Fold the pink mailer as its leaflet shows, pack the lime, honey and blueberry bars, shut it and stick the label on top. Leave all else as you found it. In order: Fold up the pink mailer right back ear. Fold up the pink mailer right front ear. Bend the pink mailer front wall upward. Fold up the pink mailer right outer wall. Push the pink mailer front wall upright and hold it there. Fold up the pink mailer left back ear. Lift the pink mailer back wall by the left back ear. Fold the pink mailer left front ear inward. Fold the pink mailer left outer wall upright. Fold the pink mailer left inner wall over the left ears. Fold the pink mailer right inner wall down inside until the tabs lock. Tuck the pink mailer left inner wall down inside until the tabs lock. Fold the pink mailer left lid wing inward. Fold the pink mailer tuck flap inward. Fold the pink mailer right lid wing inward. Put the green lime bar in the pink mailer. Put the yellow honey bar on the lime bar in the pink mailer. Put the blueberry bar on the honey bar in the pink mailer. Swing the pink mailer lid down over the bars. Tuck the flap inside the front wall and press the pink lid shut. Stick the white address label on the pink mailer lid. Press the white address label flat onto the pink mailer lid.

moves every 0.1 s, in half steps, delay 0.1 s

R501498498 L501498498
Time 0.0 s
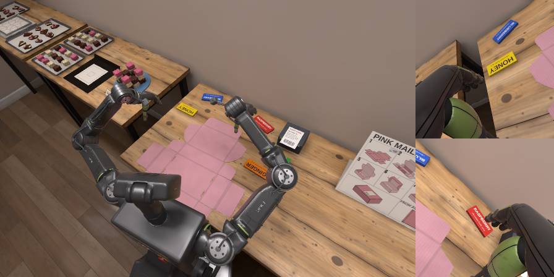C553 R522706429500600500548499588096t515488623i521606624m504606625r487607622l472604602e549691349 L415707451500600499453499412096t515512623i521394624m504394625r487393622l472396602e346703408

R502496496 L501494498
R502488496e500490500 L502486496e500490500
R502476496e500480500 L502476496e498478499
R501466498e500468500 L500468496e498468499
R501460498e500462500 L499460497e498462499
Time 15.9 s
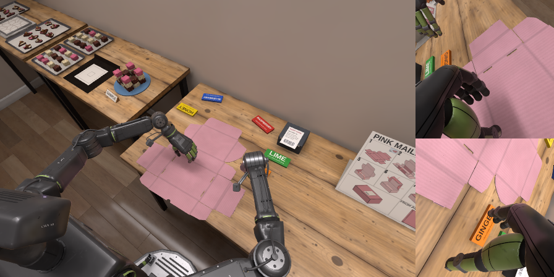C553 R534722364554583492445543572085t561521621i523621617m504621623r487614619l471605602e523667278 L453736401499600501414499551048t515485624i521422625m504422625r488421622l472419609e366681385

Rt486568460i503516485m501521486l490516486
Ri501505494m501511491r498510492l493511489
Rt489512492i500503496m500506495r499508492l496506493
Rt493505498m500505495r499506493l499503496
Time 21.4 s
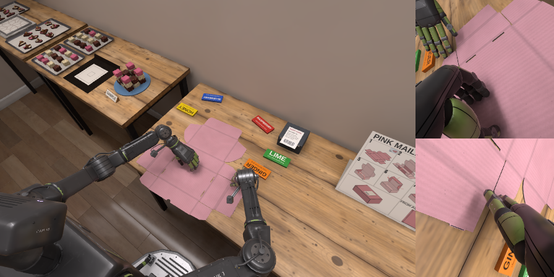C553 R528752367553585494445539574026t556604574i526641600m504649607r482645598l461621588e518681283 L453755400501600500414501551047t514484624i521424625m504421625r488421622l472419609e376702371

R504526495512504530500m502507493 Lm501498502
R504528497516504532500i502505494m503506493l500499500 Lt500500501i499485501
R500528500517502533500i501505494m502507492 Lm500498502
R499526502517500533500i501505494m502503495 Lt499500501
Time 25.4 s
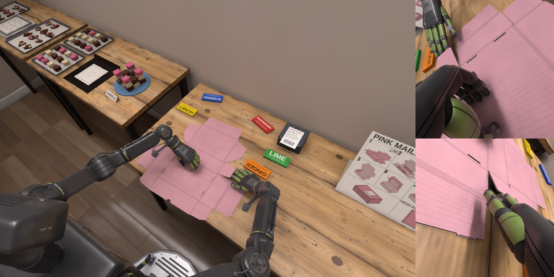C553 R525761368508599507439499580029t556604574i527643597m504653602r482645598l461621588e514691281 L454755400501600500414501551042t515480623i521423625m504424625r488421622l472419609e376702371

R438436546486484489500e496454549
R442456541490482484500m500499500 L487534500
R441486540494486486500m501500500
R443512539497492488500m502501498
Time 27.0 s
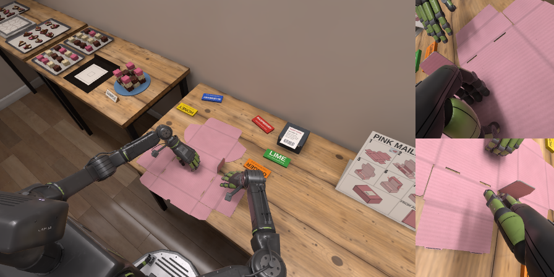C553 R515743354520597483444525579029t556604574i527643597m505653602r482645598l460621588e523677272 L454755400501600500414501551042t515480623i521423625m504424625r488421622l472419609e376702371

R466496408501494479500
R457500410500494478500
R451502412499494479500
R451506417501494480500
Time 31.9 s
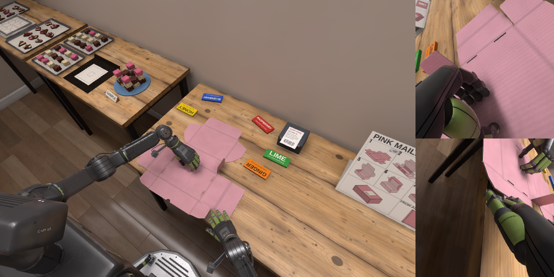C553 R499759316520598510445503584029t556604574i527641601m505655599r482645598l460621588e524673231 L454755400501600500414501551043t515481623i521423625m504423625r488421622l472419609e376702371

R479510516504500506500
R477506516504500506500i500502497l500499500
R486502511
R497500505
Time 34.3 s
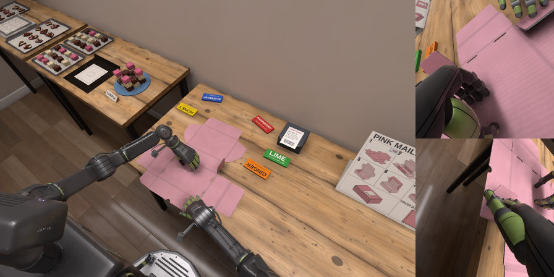C553 R472754333521598495439517577027t556604574i526639602m504653601r483645598l460621588e524682262 L454755400501600500414501551043t515481623i521423625m504423625r488421622l472419609e376702371

R519468469497504516500m501500500
R541472447497504521500i501505494
R546498436499500521500m500499502 L487536500
R512516443500498518500
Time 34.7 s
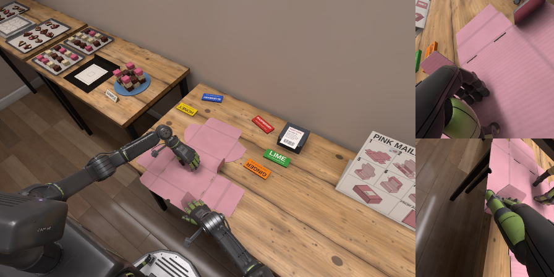C553 R476751325509599494438510578028t556604574i527641600m505654601r483645598l461620588e526678254 L454755400501600500414501551043t515481623i521423625m504423625r488421622l472419609e376702371

R469522458503500512500
R446524465502500510500m500500499
R449522469503500508500i500500499m500501498
R469512481502500505500m499500500
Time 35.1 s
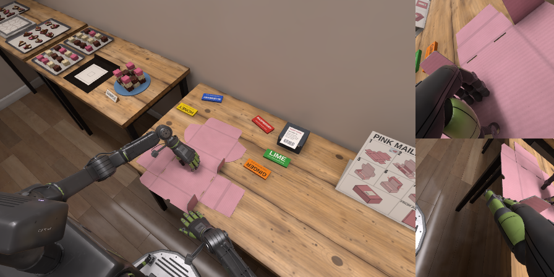C553 R469756315500600496437503577028t556604574i527641600m505653602r483645598l461620588e525678243 L454755400501600500414501551043t515481623i521423625m504423625r488421622l472419609e376702371

Ri500500499m500500501
Ri500504495m500499501
R500500504
Rm500501498
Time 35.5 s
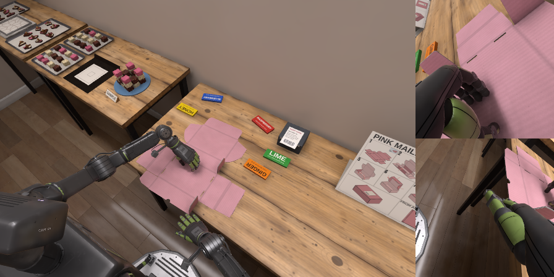C553 R467757313498600497437501577027t556604574i526639602m504653603r483645598l461620588e525679242 L454755400501600500414501551043t515481623i521423625m504423625r488421622l472419609e376702371

Rm500503497
R497506512499500502500m500503497
R489514528500498504500
R491514533500496504500m500501498
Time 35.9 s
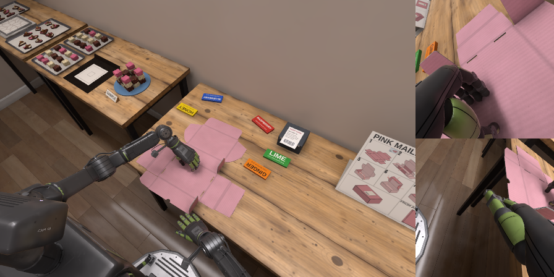C553 R466758315497600497436501577028t556604574i526640601m504654602r483645598l461621588e525680243 L454755400501600500414501551043t515481623i521423625m504423625r488421622l472419609e376702371

R500506527501498503500
R507492521
R512478521503500504500m500501498
R516468528506500505500m500502497r499499500
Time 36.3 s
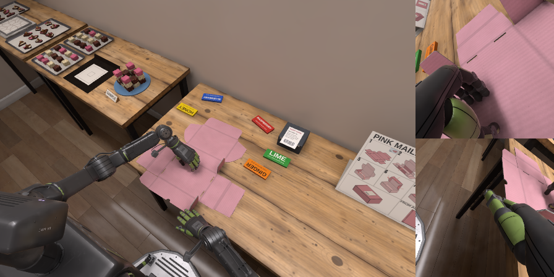C553 R466758320495600498435499576027t556604574i526640601m504652604r484645598l461621588e525681247 L454755400501600500414501551043t515481623i521423625m504423625r488421622l472419609e376702371

R521466535506502505500r498499500
R526470543508502506500m500503497r497501498
R529478550508502506500l499503495
R530488552510502507500m500503496r495500499e503492517
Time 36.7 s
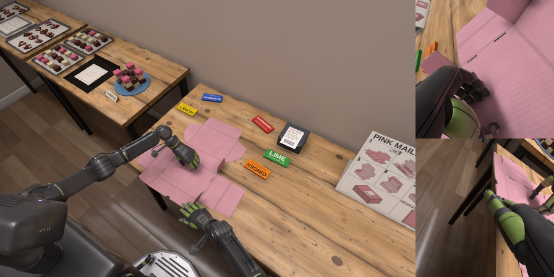C553 R471752327491600503435492576027t556604574i526640601m504652604r486644597l461620589e526678248 L454755400501600500414501551043t515481623i521423625m504423625r488421622l472419609e376702371

R529496550509502509500m500502497r494500501l499504494
R516498526503504504500m500500499r494499501l499504493
R491496487495504497500r493499501l499505493
R467500453490506493500m500499501r493497503l500505492
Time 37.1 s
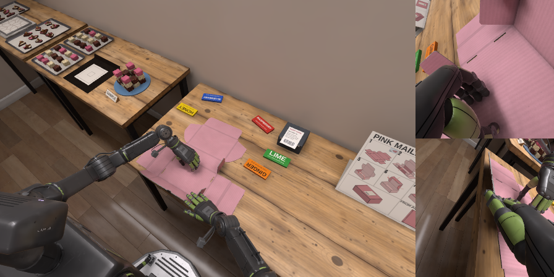C553 R474750333487599508436486575028t556604574i526640601m504654601r485649593l460620589e526677251 L454755400501600500414501551043t515481623i521423625m504423625r488421622l472419609e376702371

R453510437487514494500r492497504l501505492
R447518439488522497500r492498501l502505492
R449522453494524499500r494498501l502504492
R450526465497524501500r501500499l500501497
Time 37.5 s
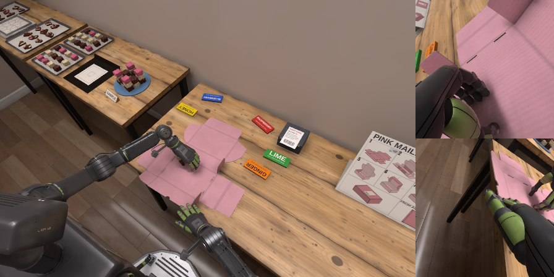C553 R464753320492600502444494583028t556604574i526641601m504653602r478644598l460624585e525679245 L454755400501600500414501551043t515481623i521423625m504423625r488421622l472419609e376702371

R452530470496522503500r505501499l500499501
R462524477497518501500l500498503
R480512490500510500500l500498503
hold
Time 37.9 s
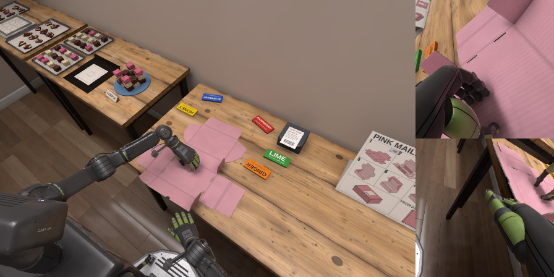C553 R455758314491600502457495590028t556604574i526641601m504653602r482645597l461623584e521689240 L454755400501600500414501551043t515481623i521423625m504423625r488421622l472419609e376702371

hold
R490510502498512504500
R479520499497526505500
R475522497500532504500
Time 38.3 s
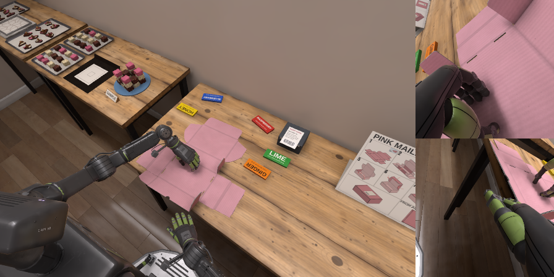C553 R454760314490599503464494593028t556604574i526641601m504653602r482645597l460623585e519691238 L454755400501600500414501551043t515481623i521423625m504423625r488421622l472419609e376702371

R478518500500530504500
R493512514501520503500
R509506531500510500500
R518502540500506500500
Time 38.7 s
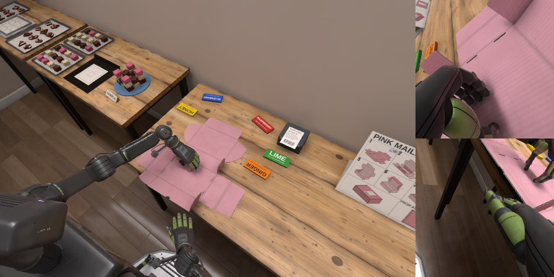C553 R451763315488599505481492598028t556604574i526641601m504653602r482645597l460623585e513700235 L454755400501600500414501551043t515481623i521423625m504423625r488421622l472419609e376702371

R518496540500504500500
R512484530497506496500
R504472524495510491500
R496464527494512486500e494516544
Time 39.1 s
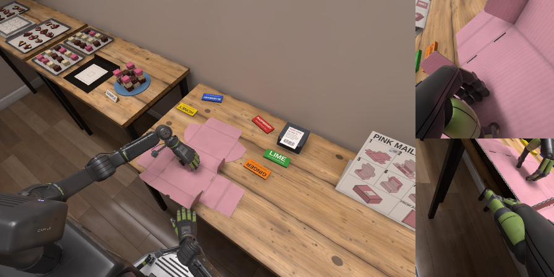C553 R454761321490599504486494599028t556604574i526641601m504653602r483644598l460623585e513701240 L454755400501600500414501551043t515481623i521423625m504423625r488421622l472419609e376702371

R490458535491512482500
R489458546
R493464556498502495500
R498474564r500504496l500500501
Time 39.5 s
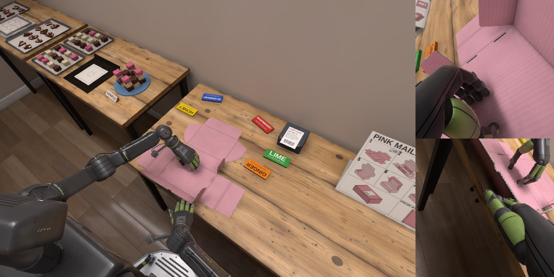C553 R453754328499600500493500600028t556604574i526641601m504653602r483641601l460622586e511705251 L454755400501600500414501551043t515481623i521423625m504423625r488421622l472419609e376702371

R496482558l502501500
R486496520r499506494l503503498
R483510476l501502498
R487524454r498505494l500501499
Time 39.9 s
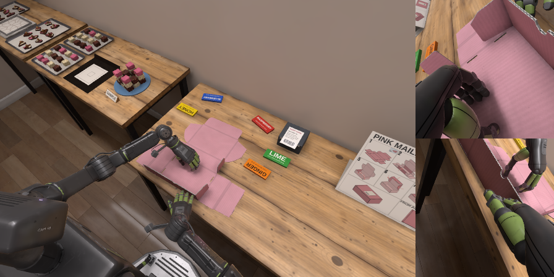C553 R451752335499600500494500600028t556604574i526641601m504653602r484643600l460623586e510706259 L454755400501600500414501551043t514481623i521424625m504423625r488421622l472419609e376702371

R497530450500498500500r498505494l500501499
R513522451496492500500r498502497
R525510452494484499500r500499500l499502497
R531504455494482499500r500498502l499501498e535448459
